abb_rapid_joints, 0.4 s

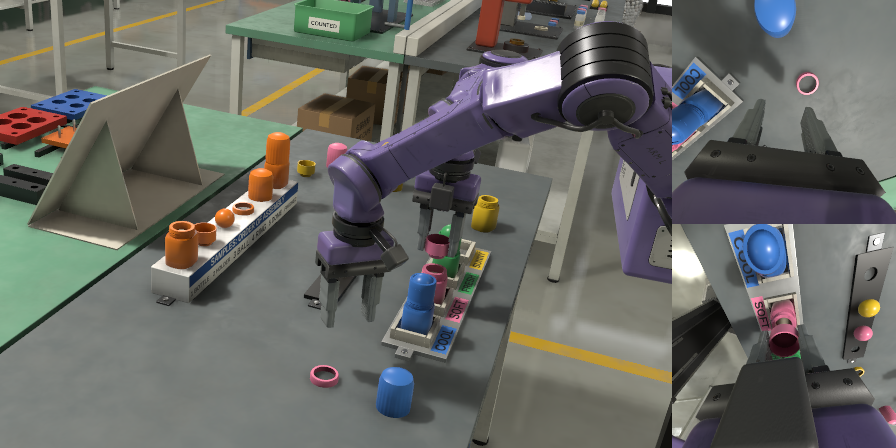R joints 90 3 91 91 -54 -110 38, 404 102 118, 0 0 -100, 100 -9 0, 39. L joints 142 35 14 103 -33 -60 -13, 498 317 89, 0 0 -100, 80 59 0, 52. Torso joints 705. Base. Camera 318 1276 682, 19 -88 -42, -96 -25 9
T_ROB_R: MoveAbsJ [90.4,2.9,90.7,90.5,-53.8,-110.3,38.4], vmax, fine, tool0;
T_ROB_R: g_MoveTo 39.4;
T_ROB_L: MoveAbsJ [142.0,35.4,13.6,103.3,-32.8,-60.1,-13.2], vmax, fine, tool0;
T_ROB_L: g_MoveTo 51.6;
Set_torso [704.9];
Set_base [0.0,0.0,0.0];

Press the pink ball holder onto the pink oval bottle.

T_ROB_R: MoveAbsJ [89.4,3.1,90.1,90.7,-55.2,-109.5,38.0], vmax, fine, tool0;
T_ROB_R: g_MoveTo 27.0;
Set_base [-0.1,0.0,0.0];
